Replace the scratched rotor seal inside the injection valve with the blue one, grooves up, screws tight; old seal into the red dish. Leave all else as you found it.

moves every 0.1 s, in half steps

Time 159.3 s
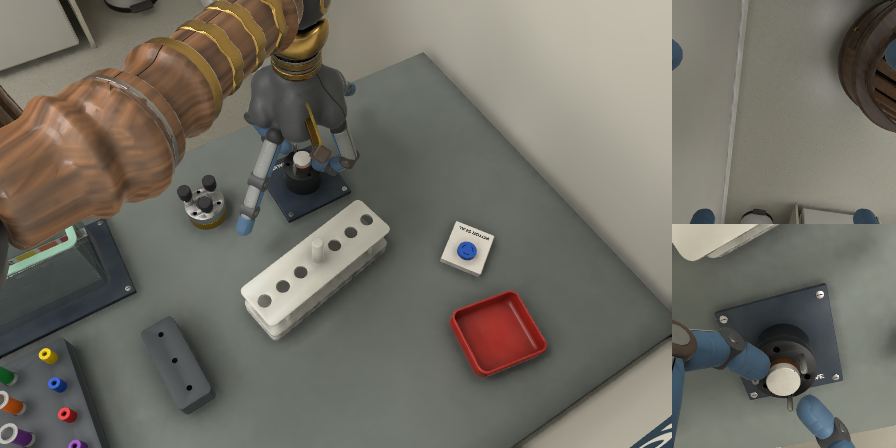C560 R490656369500600499413500549036t500472663i646500658m500528663r355500659e441561280 L459645491500600500494500400195t500610679i610500679m500390679r390500679e399617565

R498508498
R498502498
hold
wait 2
Rt500506500m500494500
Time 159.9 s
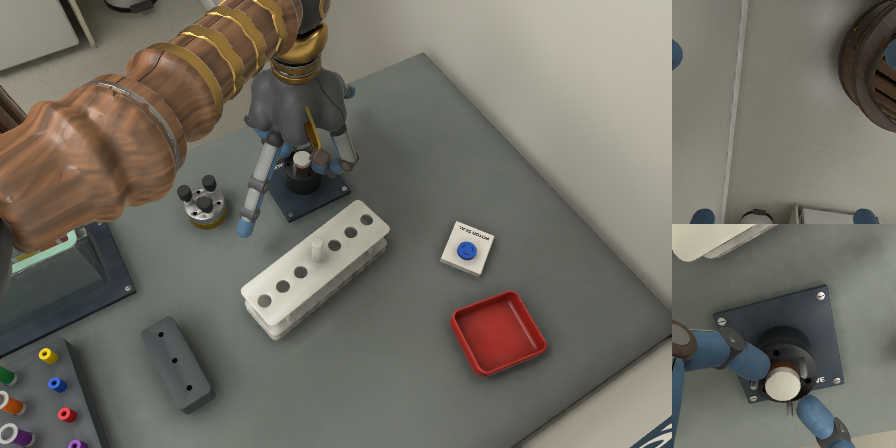C560 R490658369500600499413500549036t500472663i646500658m500528663r355500659e441562280 L459645491500600500494500400195t500610679i610500679m500390679r390500679e399617565

Rt500511500m500489500
Rt500509500m500491500
Rt500502499i499500501m500496498r500499500
Rt500503496i494500505m500493495r503500503
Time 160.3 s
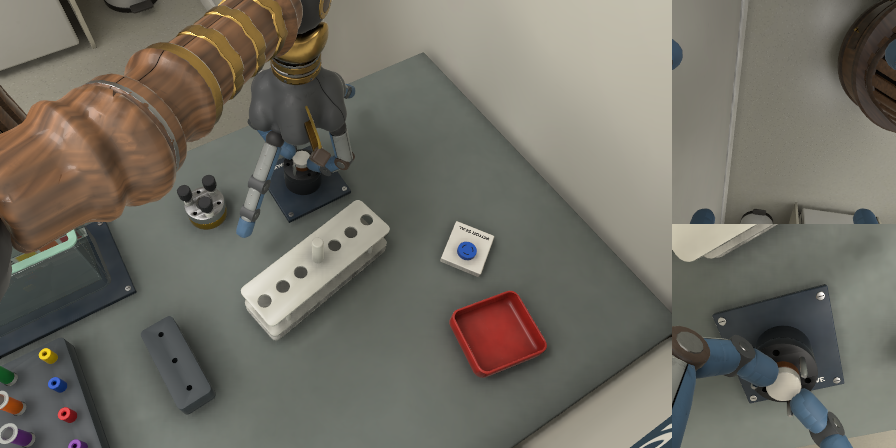C560 R490657369500600499413500549021t500480664i646500658m500521664r355500659e441562280 L459645491500600500494500400195t500610679i610500679m500390679r390500679e399617565

Rt500506494i492500506m500490492r507500506
Ri492500506m500491494r510500508
Rt500506497i492500506r509500507
Ri492500506r508500506
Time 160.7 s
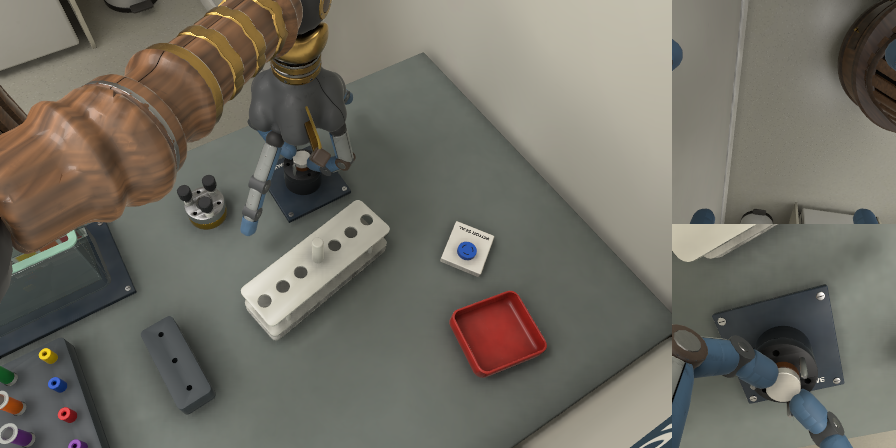C560 R490658369500600499413500549020t500480662i637500664m500520662r364500666e441562280 L459645491500600500494500400195t500610679i610500679m500390679r390500679e399617565

Ri492500505r508500505
Rt500506496i492500505r507500504
R498496498i492500505r505500503
R498494498i492500505r506500504
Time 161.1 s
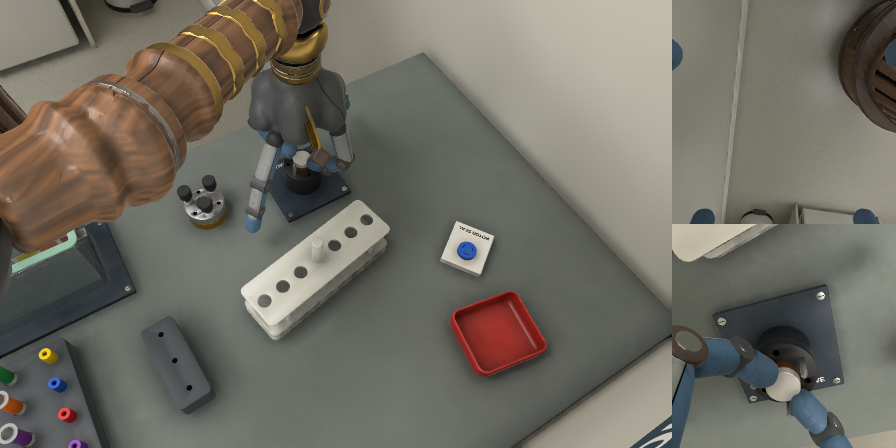C560 R490657369500600499413500549020t500480663i627500671m500520662r373500671e441562280 L459645491500600500494500400195t500610679i610500679m500390679r390500679e399617565

R498488498i491500505r507500504
R498482498i491500504r505500502
R498476498
R498472498r502500501
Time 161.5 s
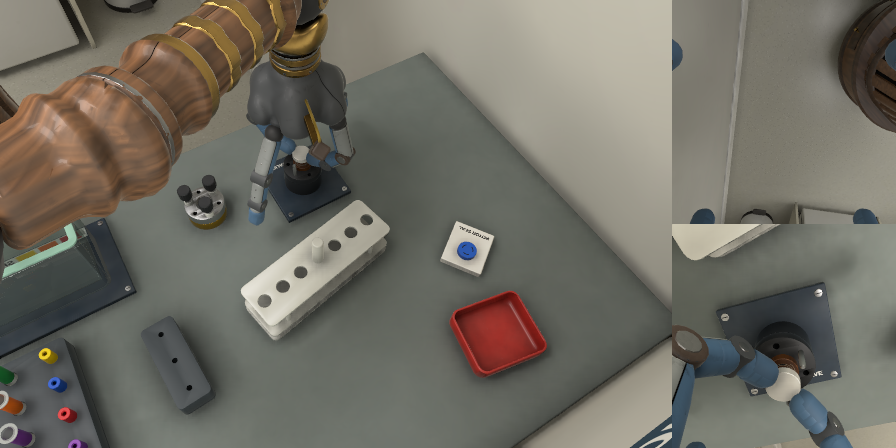C560 R490654369500600499413500549020t500480662i617500676m500520662r379500675e441560280 L459645491500600500494500400195t500610679i610500679m500390679r390500679e399617565

R498476498r505500502
R498486498
hold
hold
hold
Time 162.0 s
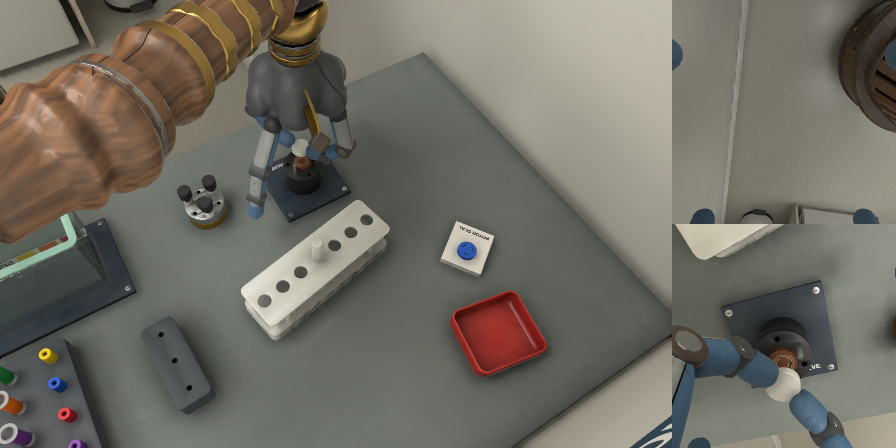C560 R490651369500600499413500549020t500480662i616500676m500520662r384500677e440559280 L459645491500600500494500400195t500610679i610500679m500390679r390500679e399617565

R503486506500506500500t500505497m500493496e506492509
R511474514500516500500t500504497m500494497e511486518
R522476531500534500500m499495497e522490533
R535484547500550500500t500503498m499496497e533494549
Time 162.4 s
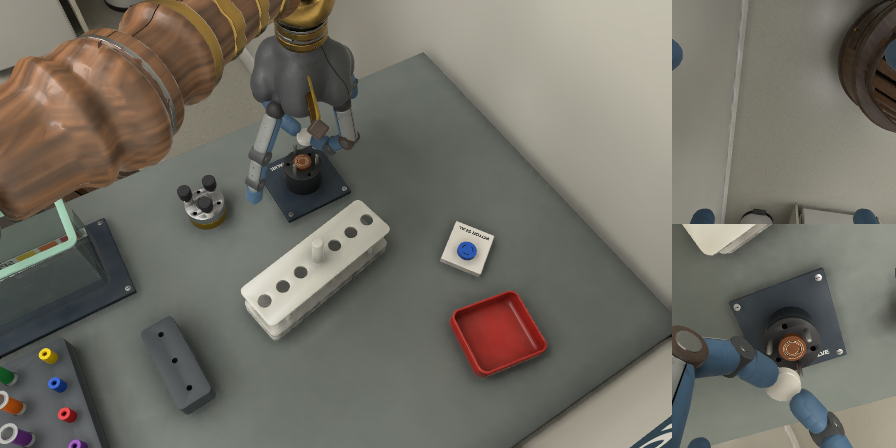C560 R493647372500600499421500561020t500481662i616500676m500520663r384500677e443556283 L459645491500600500494500400195t500610679i610500679m500390679r390500679e399617565

R543490559500560500500i501500500r499500499e542496566
R546496563500566500500i503500499m500496498r497500499e543502571
R546508563500568498500t500502498i504500498m500497498r496500498e541510572
R546522561500566498500i504500498r495500498e540518574
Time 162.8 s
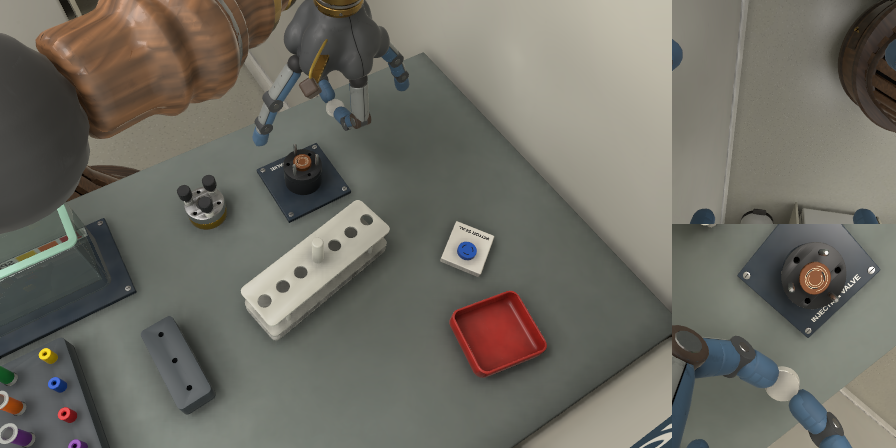C560 R503647386499600499459501591020t500481662i618500676m500520662r382500676e452556298 L459645491500600500494500400195t500610679i610500679m500390679r390500679e399617565

R540544554502556498500i504500498r496500498e534530565
R530566541502544498500t500502499i504500498r496500498e528544552
R516570523502526498500i504500498r497500498e518548531
R505564507502510498500e511544518
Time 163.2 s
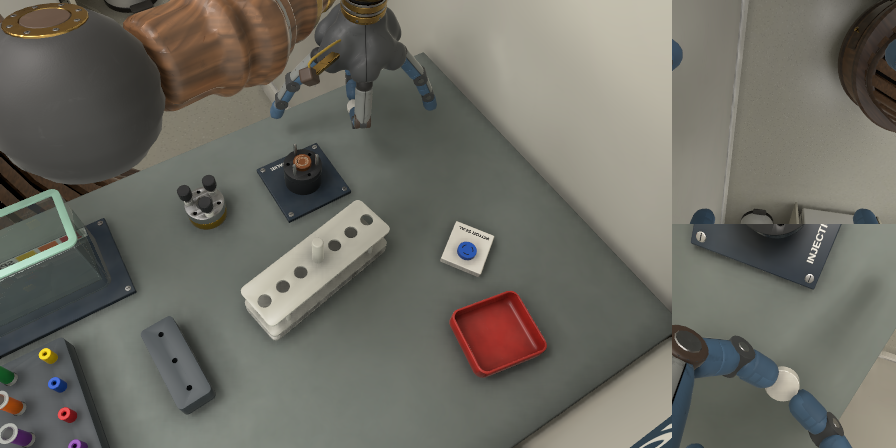C560 R510660396499600499492501600020t500480662i623500673m500520662r377500673e458564310 L459645491500600500494500400195t500610679i610500679m500390679r390500679e399617565

R498550500502502498500r498500499e505534507
R497538496e503524504
R497526496
R498518498i502500499m501497499r499500499
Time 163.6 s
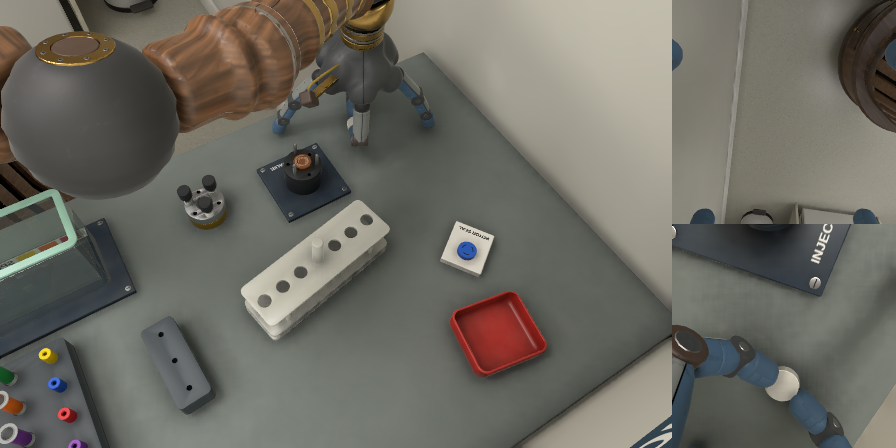C560 R510669396499600500493500600020t500480663i624500673m500520662r375500672e458569310 L459645491500600500494500400195t500610679i610500679m500390679r390500679e399617565

R498512498
R498510498
R497510496
R497512496
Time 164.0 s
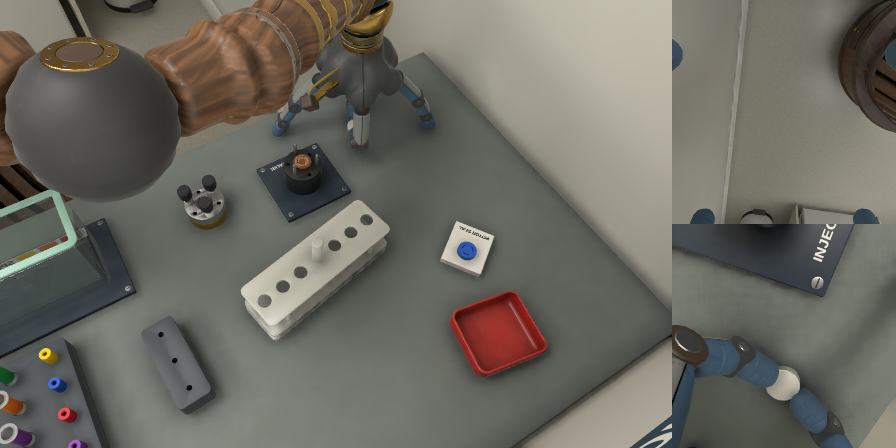C560 R511670396500600500493500600020t500480663i626500671m500520663r374500671e458570311 L459645491500600500494500400195t500610679i610500679m500390679r390500679e399617565

hold
R495514497
hold
Rm500496498
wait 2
Rt500501499m500498499
Rt500500499m500501500
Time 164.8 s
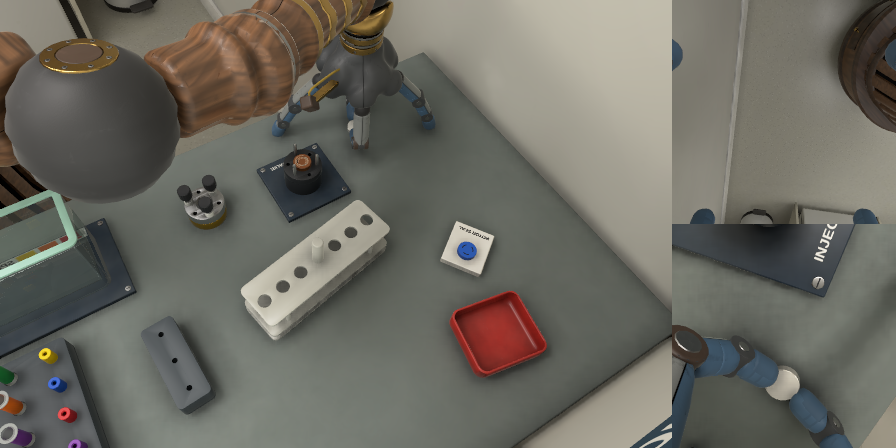C560 R511670396500600500493500600020t500480663i627500671m500520663r374500671e458571310 L459645491500600500494500400195t500610679i610500679m500390679r390500679e399617565

Rt500499500
Rt500498500m500502500
Rt500497500m500503500
Rt500497500m500504500
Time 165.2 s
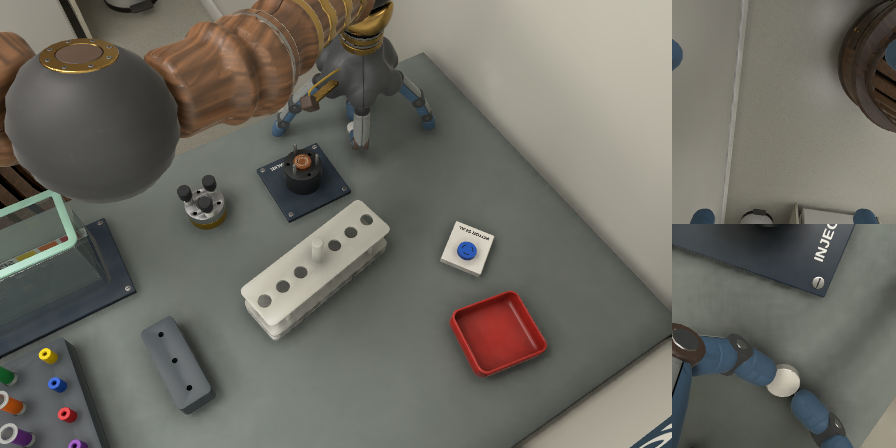C560 R511670396500600500493500600025t500478662i627500671m500522663r374500671e458571310 L459645491500600500494500400195t500610679i610500679m500390679r390500679e399617565

Rt500494500i506500496m500507500r491500495
Ri511500493r490500494
Ri515500490r482500488
Ri515500489r488500491
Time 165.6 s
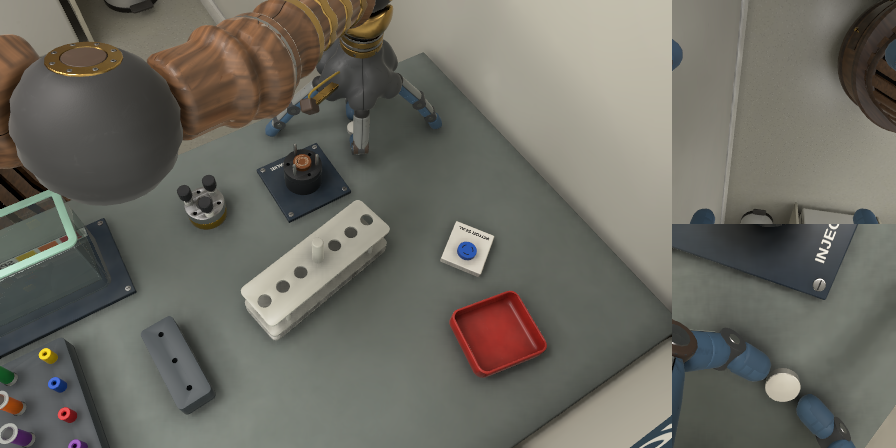C560 R511672396500600500493500600036t500472663i639500663m500528663r359500662e458571311 L459645491500600500494499400195t500610679i610500679m500390679r390500679e399617565

R498500498t500499500i513500488r488500490
R498492498i508500493r494500495
R498486498i501500499r498500498
R496480499
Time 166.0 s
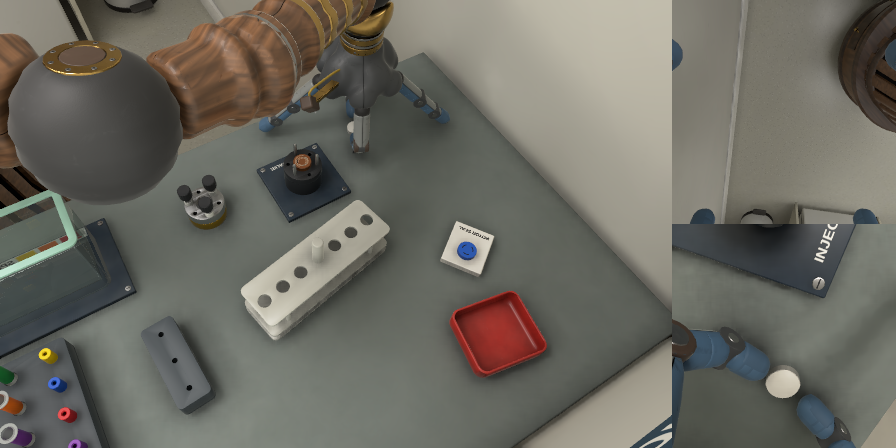C560 R511670396500600500493500600037t500472663i647500657m500528663r354500658e458571310 L459645491500600500494500400195t500610679i610500679m500390679r390500679e399617565

R496476499
R498470498i500499500r497500497e501482504
R500464498i500500499r497500497
R500462498r495500496
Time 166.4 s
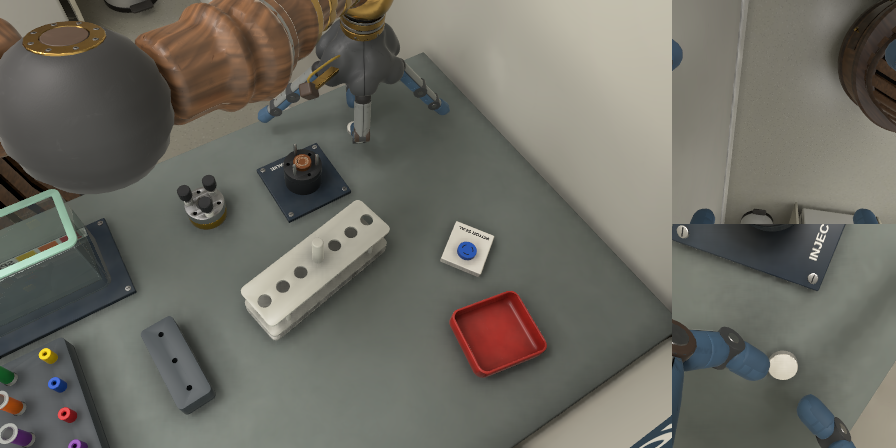C560 R511663396500600500493500600037t500472663i644500659m500528663r357500660e458566310 L459645491500600500494500400195t500610679i610500679m500390679r390500679e399617565

R498474498
R498488498i503500497r497500497
Ri503500497
Ri503500497
hold
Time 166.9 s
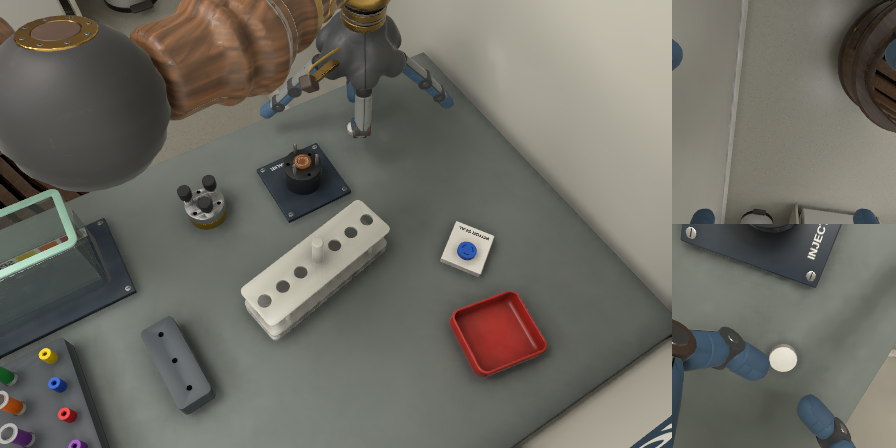C560 R511661396500600500493500600037t500472663i641500662m500528663r354500657e458565309 L459645491500600500494500400195t500610679i610500679m500390679r390500679e399617565

R498488498i503500497
R496470499i506500495
R490454488500490500500e495474493
R476444470500472500500
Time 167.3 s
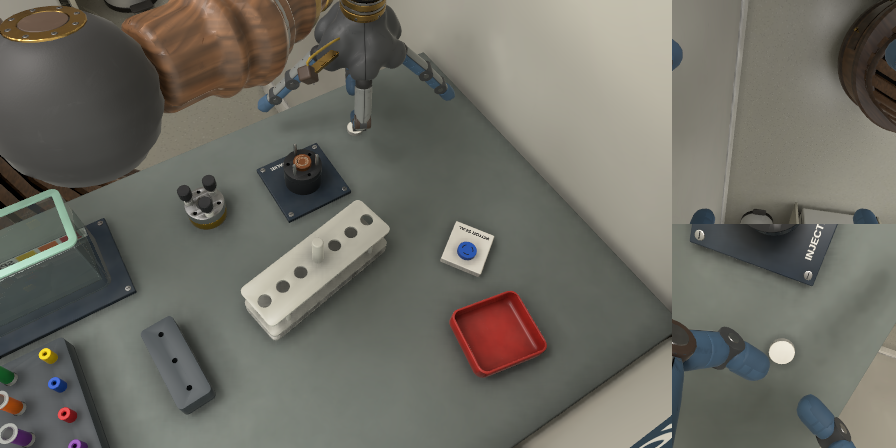C560 R510656395500600500490500599037t500472663i643500660m500528663r354500657e457561308 L459645491500600499494499400195t500610679i610500679m500390679r390500679e399617565

R463448450500452500500
R452466436500436500500e468486435
R446484428500428502500e463490431
R444494429500428502500e462496434
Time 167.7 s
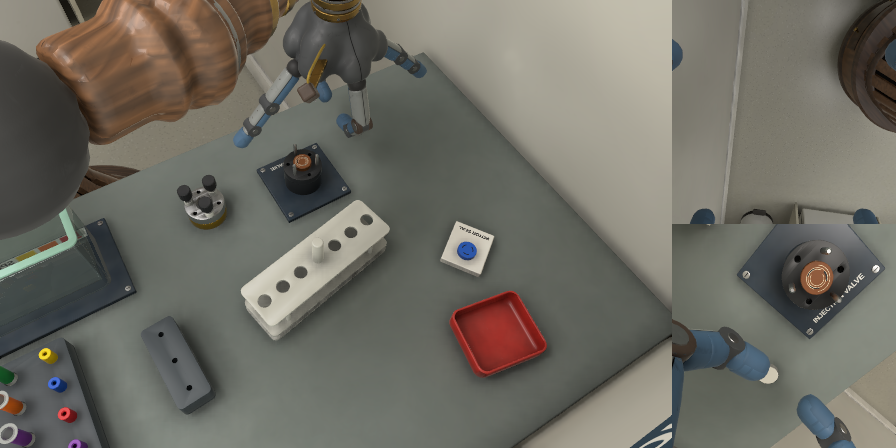C560 R500648382500600500447500585037t500472663i646500658m500528663r353500657e449556294 L459645491500600499494499400195t500610679i610500679m500390679r390500679e399617565

R450498438500436502500e462502438
R460500448500448500500e469504453
R471500461498462500500
R477500472498472502500
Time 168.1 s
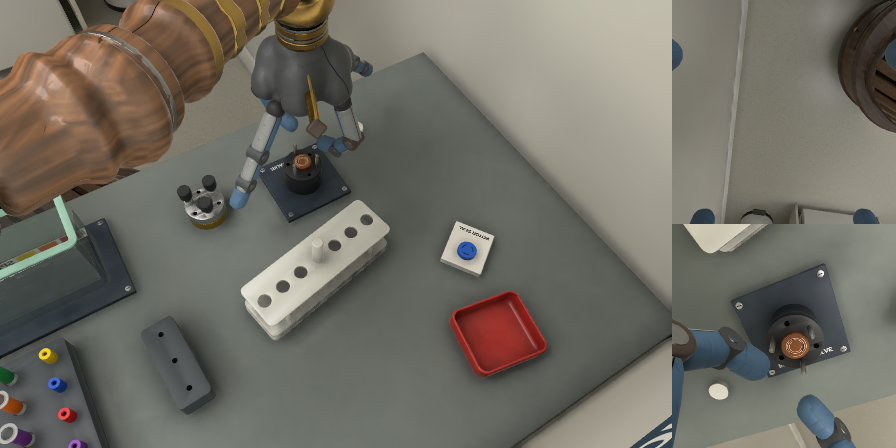C560 R492648371501600500417501556037t500472663i646500658m500528663r354500657e441556282 L459645491500600499494499400195t500610679i610500679m500390679r390500679e399617565

R485500482500482502500
hold
hold
hold
